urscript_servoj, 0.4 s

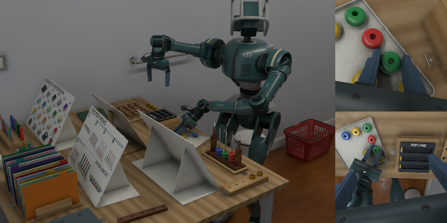R joints 106 32 -87 71 -80 106 -139, 544 -202 306, -1 0 -100, 0 -100 0, 110. L joints 67 10 -97 90 29 -49 -121, 495 -123 21, 52 -48 -71, -67 -74 1, 32. Torso joints 399. Base. Camera 2068 1184 994, -70 -61 -38, -65 76 -1
servoj([1.8505, 0.5519, -1.5119, 1.2309, -1.4038, 1.8448, -2.4320]) # right
rq_move(0) # right
servoj([1.1640, 0.1821, -1.6896, 1.5694, 0.5071, -0.8536, -2.1142]) # left
rq_move(181) # left
set_torso([0.399])
set_base([0.000, 0.000, 0.0000])

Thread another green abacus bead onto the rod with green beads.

servoj([1.2757, 0.2717, -1.6410, 1.6933, 0.6284, -0.9312, -2.1335]) # left
rq_move(200) # left
